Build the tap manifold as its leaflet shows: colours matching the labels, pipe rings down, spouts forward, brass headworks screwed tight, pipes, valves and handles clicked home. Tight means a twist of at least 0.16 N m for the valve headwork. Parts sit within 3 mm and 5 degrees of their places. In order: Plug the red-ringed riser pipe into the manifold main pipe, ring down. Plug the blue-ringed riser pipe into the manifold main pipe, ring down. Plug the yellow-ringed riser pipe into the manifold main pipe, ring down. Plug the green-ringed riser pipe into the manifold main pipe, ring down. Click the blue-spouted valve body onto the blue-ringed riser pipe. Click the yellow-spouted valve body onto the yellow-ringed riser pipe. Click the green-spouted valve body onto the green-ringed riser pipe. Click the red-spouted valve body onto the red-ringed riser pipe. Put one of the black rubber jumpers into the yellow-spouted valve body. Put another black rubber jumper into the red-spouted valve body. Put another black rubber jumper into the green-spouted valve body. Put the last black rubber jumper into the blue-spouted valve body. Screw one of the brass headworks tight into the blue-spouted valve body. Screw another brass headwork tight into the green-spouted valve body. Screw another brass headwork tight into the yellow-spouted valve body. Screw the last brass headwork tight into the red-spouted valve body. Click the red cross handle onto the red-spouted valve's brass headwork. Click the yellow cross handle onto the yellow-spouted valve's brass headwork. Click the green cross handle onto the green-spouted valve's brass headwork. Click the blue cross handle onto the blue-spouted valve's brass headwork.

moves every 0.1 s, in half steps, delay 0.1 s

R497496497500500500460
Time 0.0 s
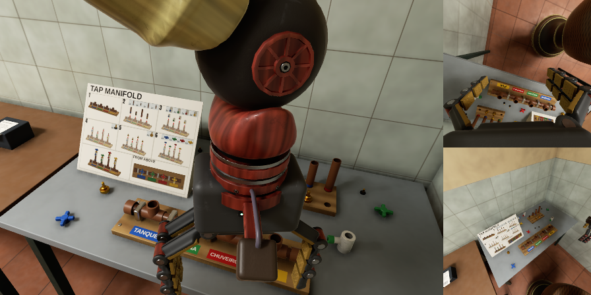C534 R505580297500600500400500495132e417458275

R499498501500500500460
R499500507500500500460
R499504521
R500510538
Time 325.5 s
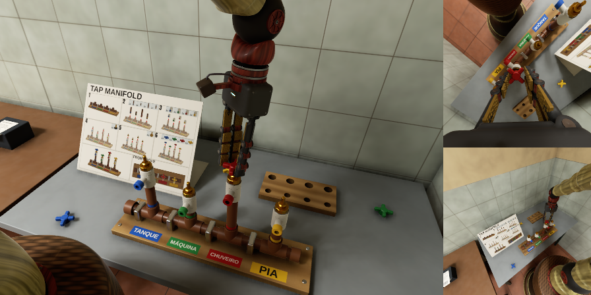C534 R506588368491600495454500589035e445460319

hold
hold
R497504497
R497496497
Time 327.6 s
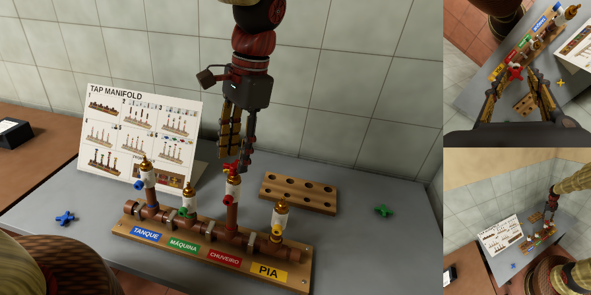C534 R506582369492600495454500589050e442458318

R499502584501482499500
R500530595501476499500
R498552593503474497500
R497562589504472498500
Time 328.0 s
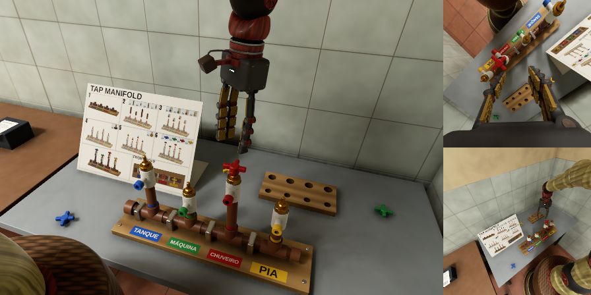C534 R507584387493600494442501582056e448463329

R496570584506470497500
R496574581506470497500
R496576581506470497500
R498578579506470497500
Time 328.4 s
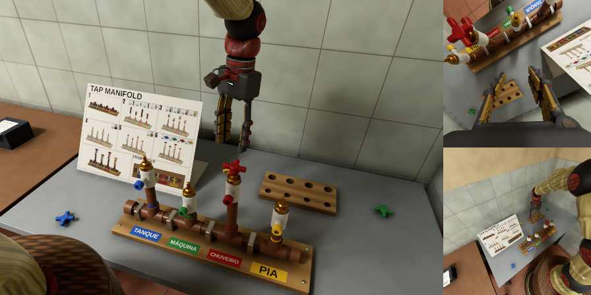C534 R506599405496600495427501568055e454472344

R498580579506470497500
R498580579507470498500
R499578581508470497500
R499578578508472497500
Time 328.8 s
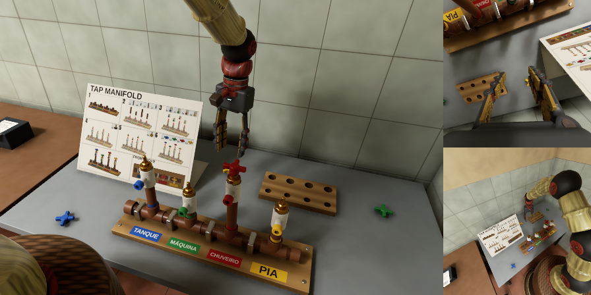C534 R506616422498600496414500551055e460485359

R499578575506472497500
R499576572506474497500
R499570567504480498500
R498562552504488498500
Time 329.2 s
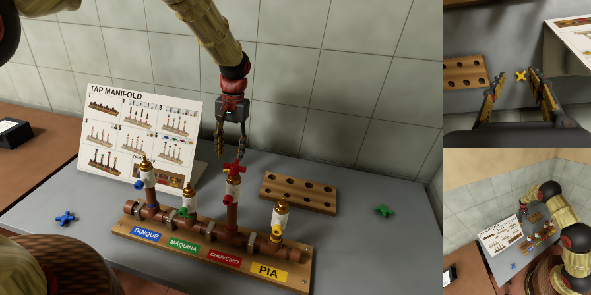C534 R506633438500600498406500534055e463499371

R499550531
R498536514
R499520504
R499510499
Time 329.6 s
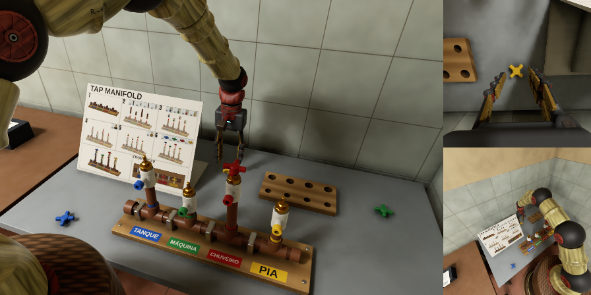C534 R506643445500600499405500530055e464506376

hold
hold
hold
R498504496
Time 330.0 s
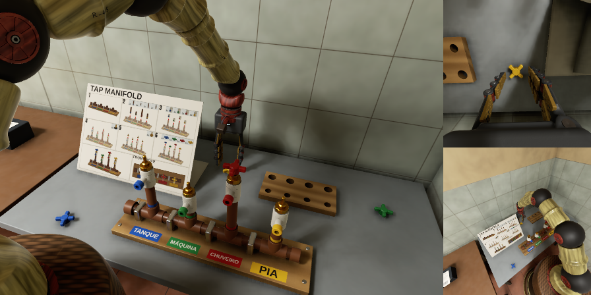C534 R506644445500600500405500530056e464507376

R498514496500500500494
R498526496500502500500
R499534499
R497530497
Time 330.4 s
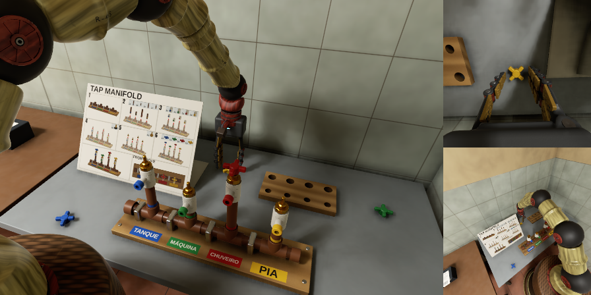C534 R506650444500600499405500531055e465510377

R499516499
R499502499
hold
R497496497500500500460
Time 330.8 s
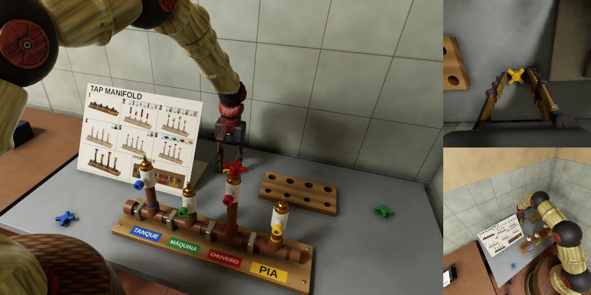C534 R506652444500600500405500531050e466512378

R499496499500500500460
R499496499500500500460
R500496497501500499460
hold
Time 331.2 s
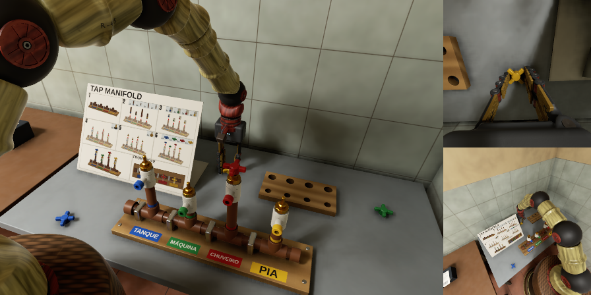C534 R506652445500600500405500531036e466512378

hold
hold
hold
hold
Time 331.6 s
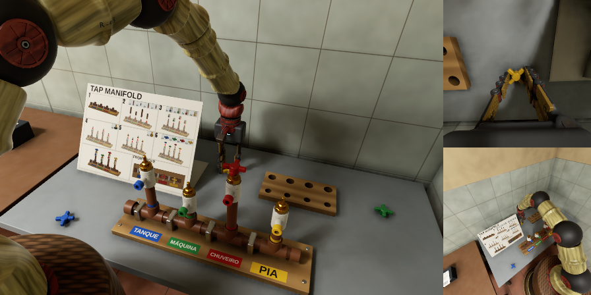C534 R506652444500600500405500531035e466512378

hold
R499492499
R497484497
R501470490
R503456479500498500500
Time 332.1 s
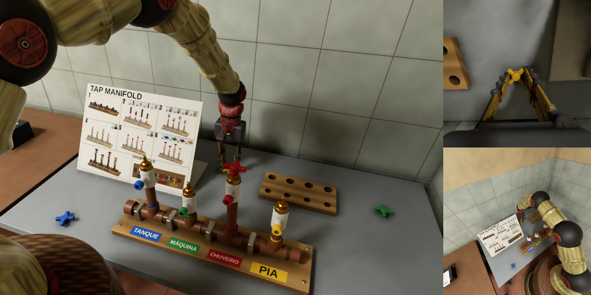C534 R506651444501600500405501531035e465510377

R510440460500492503500
R515430443499486501500
R520424431500482500500
R521422424500478500500
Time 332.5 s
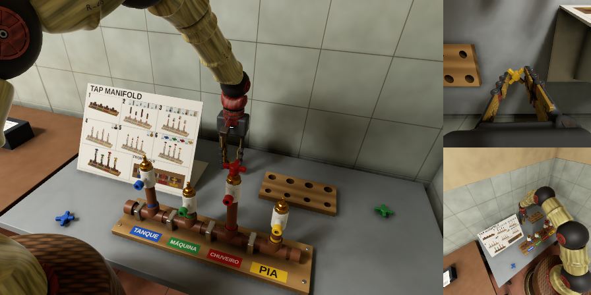C534 R509639435500600500403500525035e465498368

R521422421499476501500
R521422418497474500500
R522422420497474500500
R523420418497474500500
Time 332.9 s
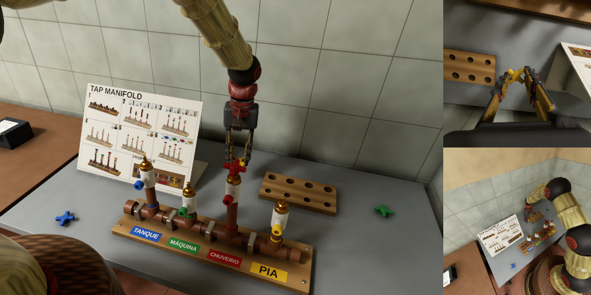C534 R514623420500600501400500507035e463484354

R522420417497474500500
R522422417499474501500
R521422418499474501500
R522422420497474500500
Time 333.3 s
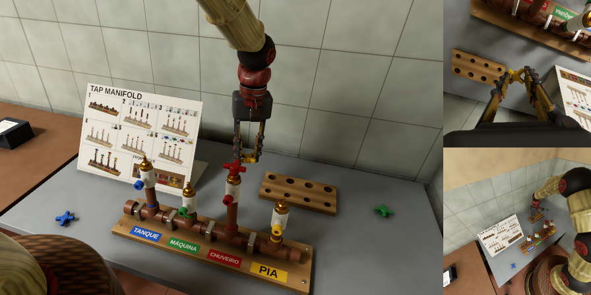C534 R518608403500600501401500489035e460474341

R522424417497474500500
R522426417499474499500
R523430418500476500500
R523438418497478500500
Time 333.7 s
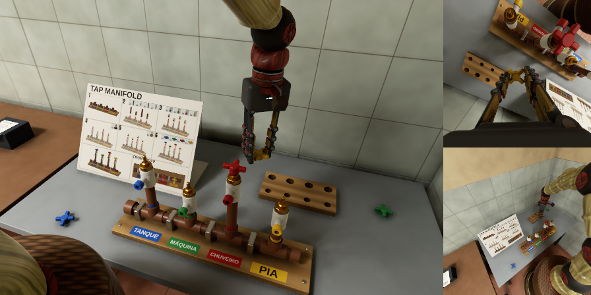C534 R523593387500600501404501471035e455466328

R523458418497478500500
R523480415497480500500
R522506420499486501500
R520524428500492500500
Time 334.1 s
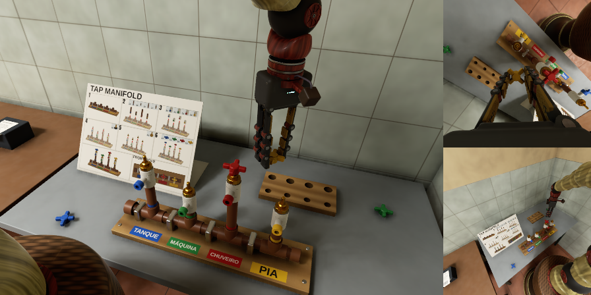C534 R528586370500600501409500457035e453463321

R511536450499496499500
R505536474
R500524492
R497514497
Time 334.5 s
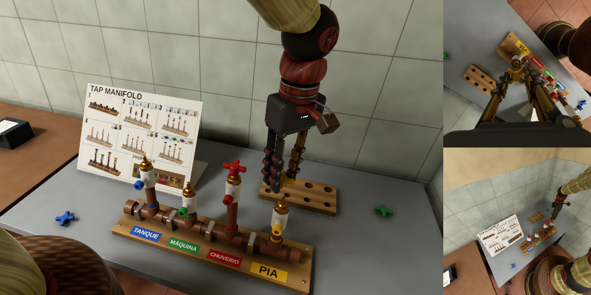C534 R531594361500600500411500455035e456465320

hold
hold
R498496496
hold
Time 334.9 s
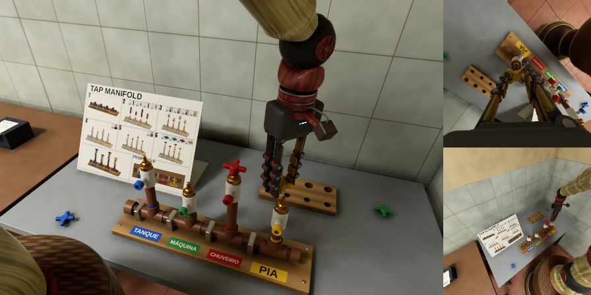C534 R531595361500600500411500455035e456465320

hold
hold
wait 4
R500498494
R501500490500498500500
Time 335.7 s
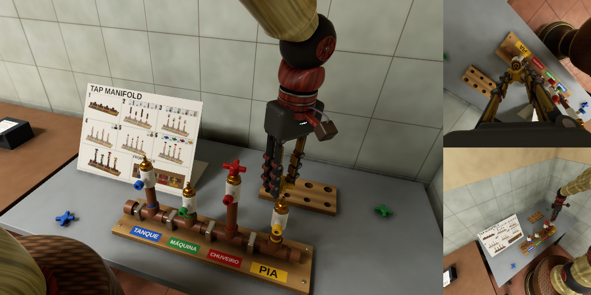C534 R531595361500600500411500455035e456465320

R502502489
R502502489500498500500
R502502489500498500500
R501504490
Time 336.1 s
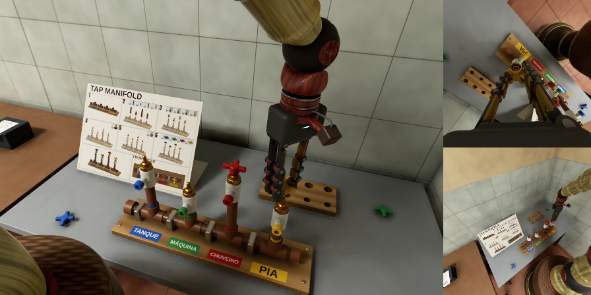C534 R532596359500600500411500454035e457465319

R500506492500498500500
R500506494
R500506497
R499508499
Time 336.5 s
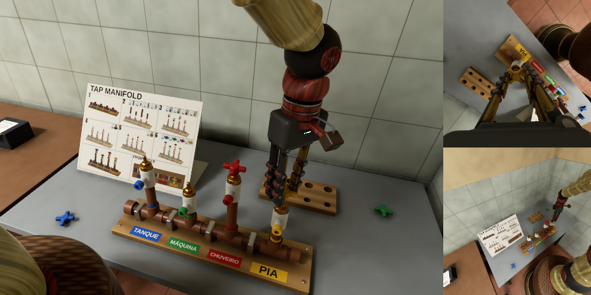C534 R532598358500600500412499453035e458466320

R497508497
R497508497
R497508497
R499510499
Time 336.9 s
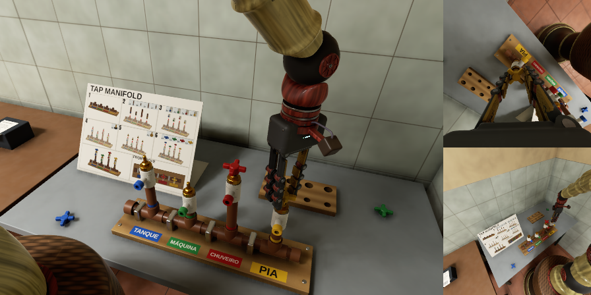C534 R532601358500600500412500453035e459467320

R499510499
R497510497
R497516497
R497518497
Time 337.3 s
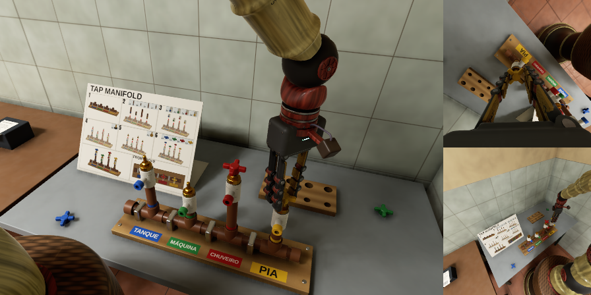C534 R532601358500600500412500453035e460467321

R497518497
hold
hold
R497506497
R497496497
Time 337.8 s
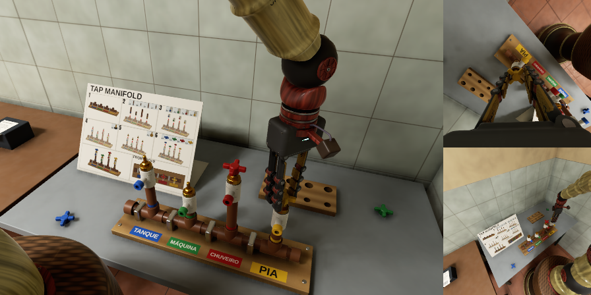C534 R532601358501600500412500453035e460467321

R497494497
hold
hold
R497494497501500501516
R497496497
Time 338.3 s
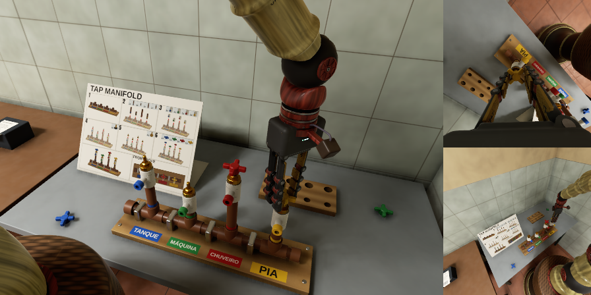C534 R532601358500600500412500453035e459467320

hold
hold
R499498499
hold
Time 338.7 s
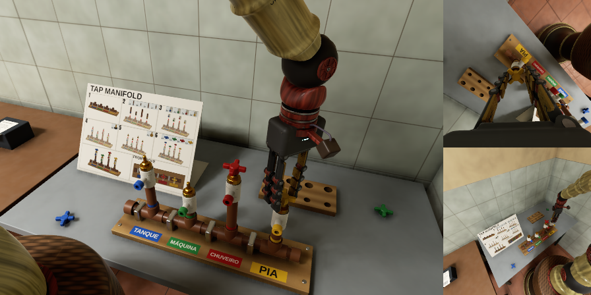C534 R532601358500600500412500453048e460467320

hold
hold
R497492497
R497484497500500500505
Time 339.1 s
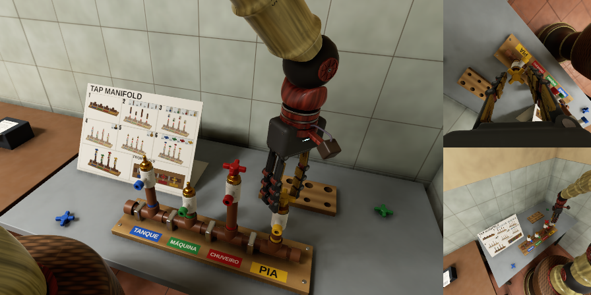C534 R532601358500600500412500453051e460467320

R499468499
R503456503
R521452519
R540464539
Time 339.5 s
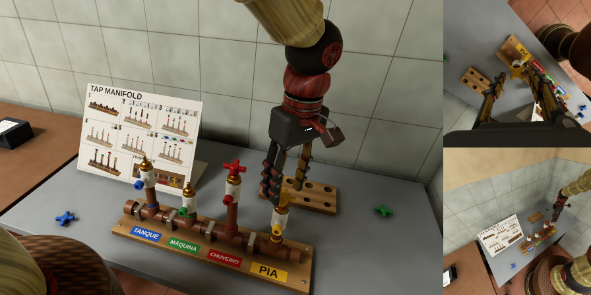C534 R534594360500600500412500453056e458465320

R561490558500502500500
R571516568
R572536572500504500500
R571544571501504499500
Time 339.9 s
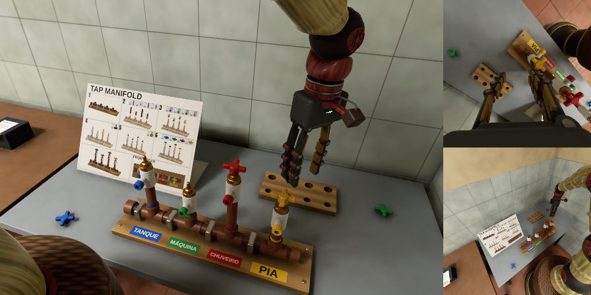C534 R548596374499600499411499455056e470473329

R568550568501504499500
R567554567503504497500
R565556565503504497500
R565560565
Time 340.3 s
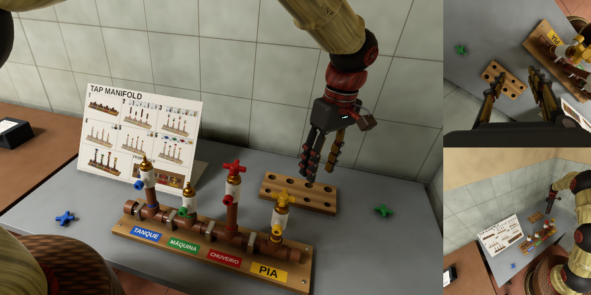C534 R562607388499600499410499457056e484488340

R567560567503504497500
R565562565
R563556561503504497500
R558552556
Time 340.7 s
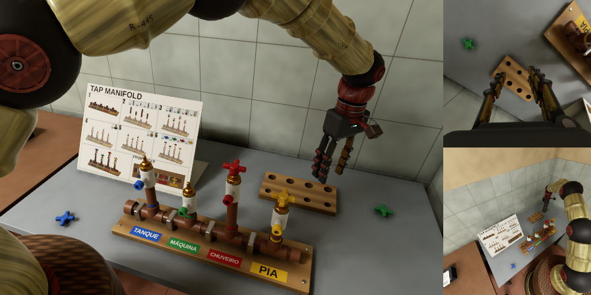C534 R576620402499600499409498459056e496507350

R546542545
R534532534
R519516520
R510506509
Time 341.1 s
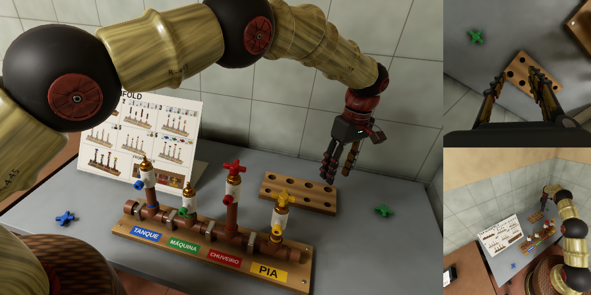C534 R584628410499600500408499460056e502521355

hold
hold
hold
hold
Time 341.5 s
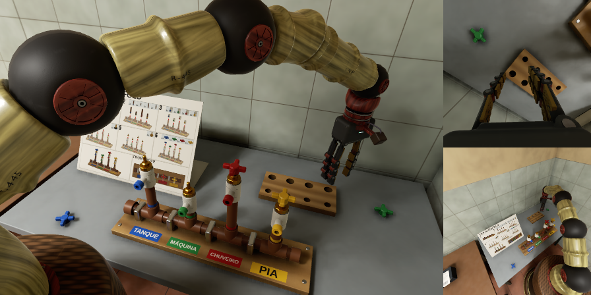C534 R584628410500600500408500460056e502522355

hold
B498495500
B495488500
B492479500
B490471500
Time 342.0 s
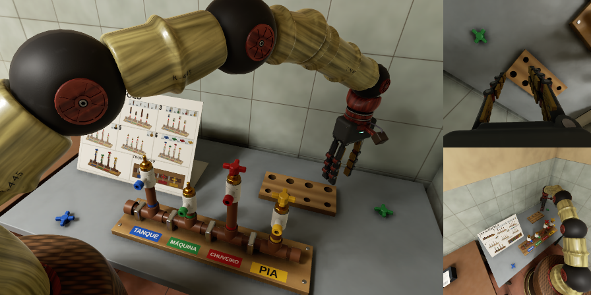C534 R587628410500600500409500460056e507523353

B487464500
B486461500
B485459500
B485459500
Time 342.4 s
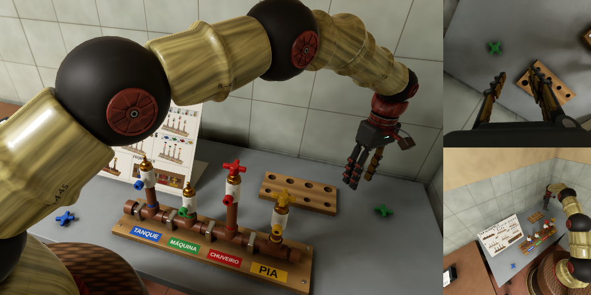C534 R603629405500600500408500460056e523522349

B486462500
B488467500
B490473500
B493482500
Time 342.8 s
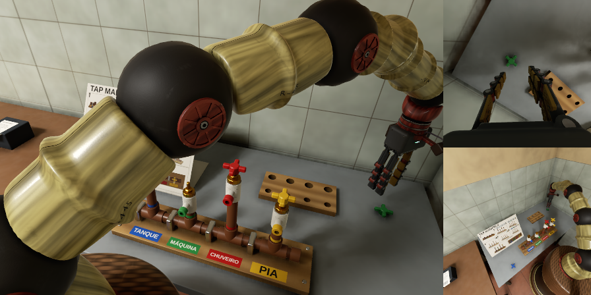C534 R618628400500600500409500460056e536522344

B497491500
hold
hold
hold
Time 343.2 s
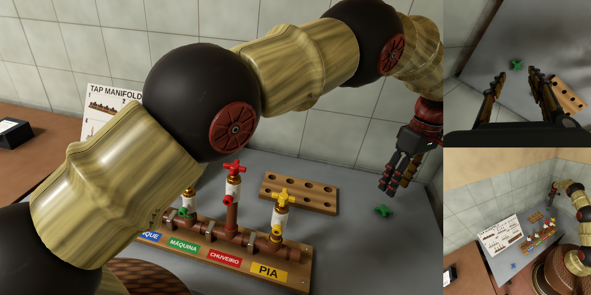C534 R621628399500600500409500460056e539521344

hold
hold
hold
hold
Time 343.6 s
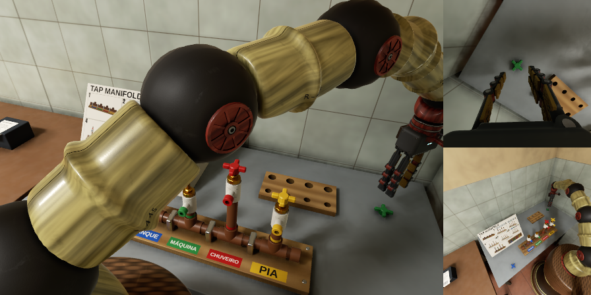C534 R621628399500600500409500460056e539522343

R494498497
R496506496
R494518497
R493532496
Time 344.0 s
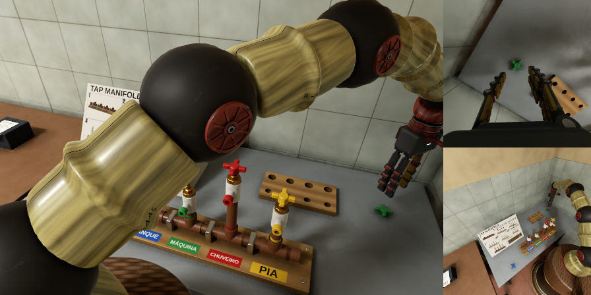C534 R621630399500600500409500460056e539523344

R489544498500502500500
R487548496
R491544498
R494536495
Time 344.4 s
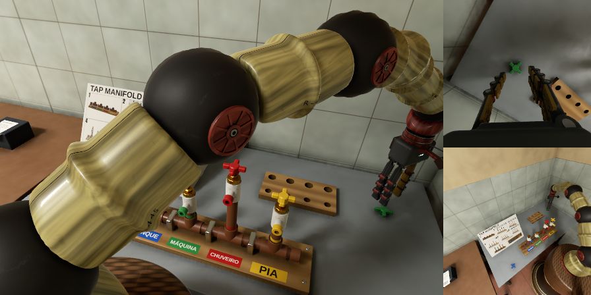C534 R619639399500600500408500460056e540527345

R497520497
R497506497
R497498497
R497498497
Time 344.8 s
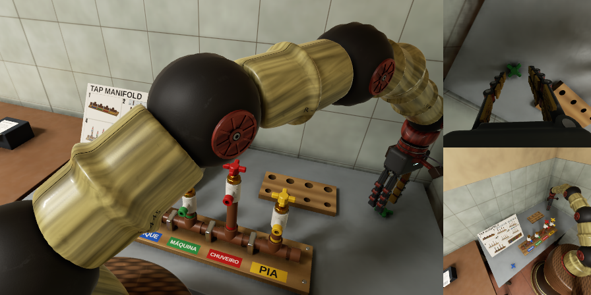C534 R619644399500600500408500460056e540529345

hold
hold
R500504497
R503512497500500500494
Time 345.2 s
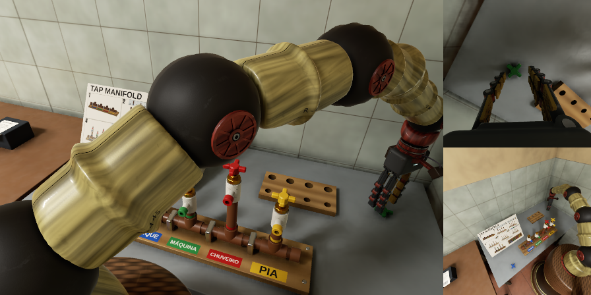C534 R619644399500600500408500460056e540530345

R504526496500502500500
R506532497
R503528497
R500516497
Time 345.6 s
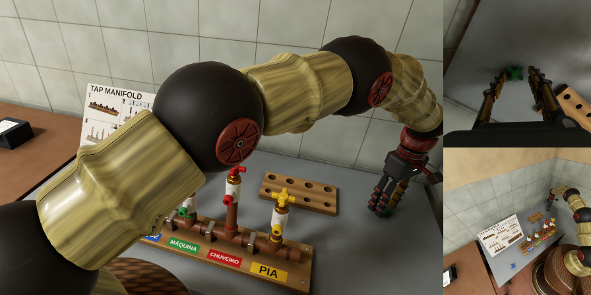C534 R621650399499600500408499461055e542536346

hold
hold
hold
R497496497500500500460
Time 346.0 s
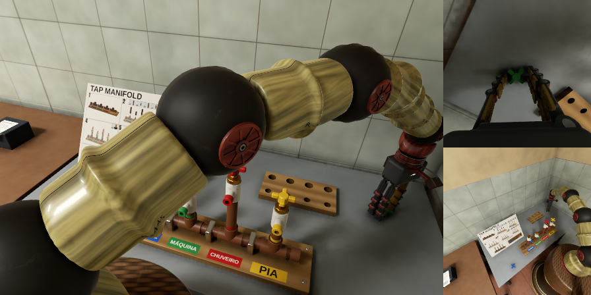C534 R621652399500600500408500461050e542536346

R499498499500500500460
R499496499500500500460
hold
R497494497501500499500
